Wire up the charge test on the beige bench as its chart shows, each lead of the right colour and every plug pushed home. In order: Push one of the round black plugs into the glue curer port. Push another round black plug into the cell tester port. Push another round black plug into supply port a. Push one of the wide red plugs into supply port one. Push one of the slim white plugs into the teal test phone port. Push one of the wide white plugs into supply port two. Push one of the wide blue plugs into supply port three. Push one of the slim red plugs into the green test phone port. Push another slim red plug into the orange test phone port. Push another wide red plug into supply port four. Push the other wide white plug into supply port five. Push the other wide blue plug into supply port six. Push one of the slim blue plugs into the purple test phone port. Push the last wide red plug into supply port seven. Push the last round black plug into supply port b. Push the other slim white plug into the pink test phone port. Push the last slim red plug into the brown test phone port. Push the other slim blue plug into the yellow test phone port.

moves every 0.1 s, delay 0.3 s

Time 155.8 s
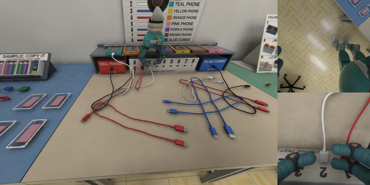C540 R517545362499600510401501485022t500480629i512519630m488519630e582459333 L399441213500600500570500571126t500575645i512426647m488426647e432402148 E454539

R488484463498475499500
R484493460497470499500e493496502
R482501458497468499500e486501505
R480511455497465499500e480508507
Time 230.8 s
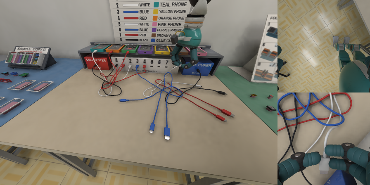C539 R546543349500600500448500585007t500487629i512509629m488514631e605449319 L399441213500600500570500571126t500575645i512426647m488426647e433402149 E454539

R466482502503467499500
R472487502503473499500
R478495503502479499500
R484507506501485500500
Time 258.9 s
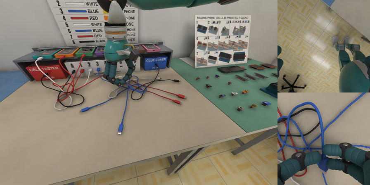C539 R485549323500600500436500423005t500488631i512507630m488511630e559481335 L399441213500600500570500571126t500575645i512426647m488426647e433402149 E454539

R505505471500458500500t500519485i500488492m500484492e494498500
R506505472500457499500
R507504474500458500500t500520485
R509505476499458500500
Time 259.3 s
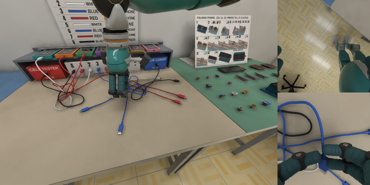C539 R487551311500600500491500400004t500488632i512507630m488511630e558482335 L399441213500600500570500571126t500575645i512426647m488426647e433402149 E454539

R510504479499458500500
R511504481500458500500
R513504482500457500500
R513504483500458500500
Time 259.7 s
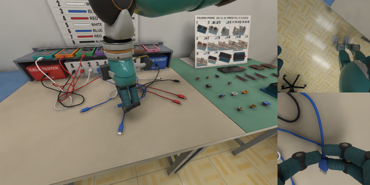C539 R491553299500600500553500415004t500488632i512507631m488511630e556482335 L399441213500600500570500571126t500575645i512426647m488426647e433402149 E454539

R512503485500461500500
R512502487500464500500
R511500490499471500500
R511501493499478500500
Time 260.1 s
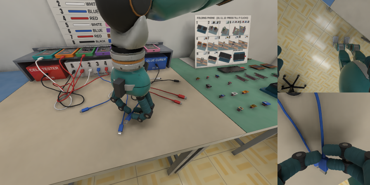C539 R496555292500600500593500463004t500488632i512507631m488511630e556482335 L399441213500600500570500571126t500575645i512426647m488426647e433402149 E454539

R509508496500485500500t500519485i500489492m500485493
R506516498500492500500t500515489i500492494m500487495
R502518499500497500500
R501515499m500488495
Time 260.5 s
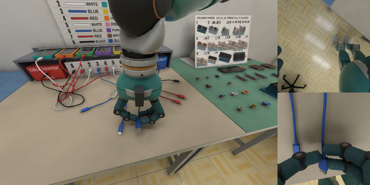C539 R501556288500600499600500503004t500488632i512507631m488511630e557480335 L399441213500600500570500571126t500575645i512426647m488426647e433402149 E454539

R500508500t500510492i500497496m500493497
R500503500500500500500t500499496i500507499m500502500
Rt500492499i500513500m500508501
Rt500490498i500513501m500510501
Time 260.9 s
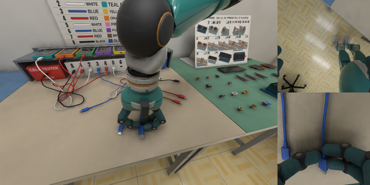C539 R502562287500600500600500508004t500488632i512507631m488511630e557484334 L399441213500600500570500571126t500575645i512426647m488426647e433402149 E454539

Rt500491500m500509501
Rt500496499m500504500
Ri500501500m500501500
Rt500501500
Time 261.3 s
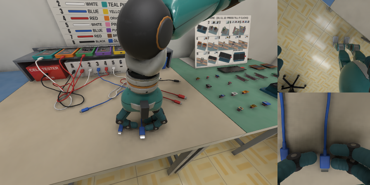C539 R502563287500600499600500508021t500480630i512518631m488519631e557484334 L399441213500600500570500571126t500575645i512426647m488426647e433402149 E454539

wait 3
R500498500
R500493500
R500487500
R500480497
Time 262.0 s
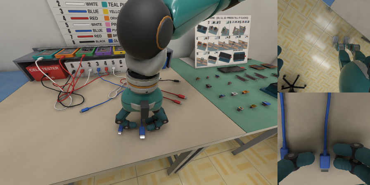C539 R502563287500600500600500508025t500479630i512521631m488521631e557484334 L399441213500600500570500571126t500575645i512426647m488426647e433402149 E454539

R501477494
R501480493
R500486495
R500493497
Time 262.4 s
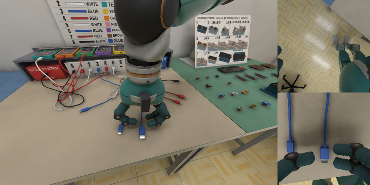C539 R502556286500600500600500508025t500479630i512521631m488521631e557481335 L399441213500600500570500571126t500575645i512426647m488426647e433402149 E454539

hold
hold
hold
hold
